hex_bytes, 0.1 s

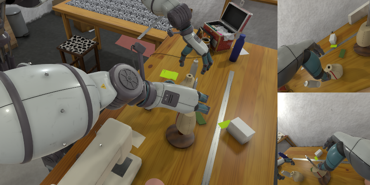R 152 436 434, 36 65 67, 88 0 -47, 64, tips 21 16 153, 30 100 154, 6 100 154. L 283 612 808, 0 100 -1, -89 0 46, 87, tips 22 -4 153, 30 -111 155, 6 -111 154. Base. Camera 1602, 2 70 71, 100 -3 0

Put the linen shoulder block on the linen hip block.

80080080080080080075E8008008008008008008008008008008068698008008005828017F480080080080080080D800800800800
